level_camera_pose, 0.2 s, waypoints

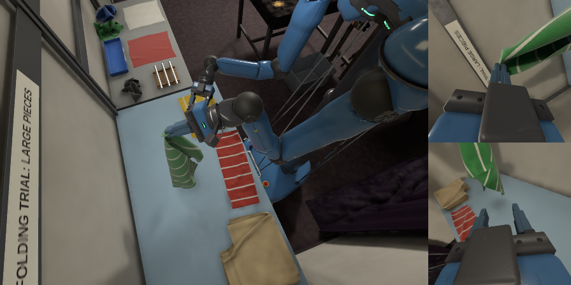R -109 769 501, -31 35 -88, -94 1 34, 55. L -141 500 259, -93 34 -11, 34 77 -53, 2. Base. Camera 1826, -4 91 41, 100 4 0
R473692375469535412406501534055 L465625315407534489534577447002 B500500500

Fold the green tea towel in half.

R472692373476532408403501525055 L465625315406534503526577442002
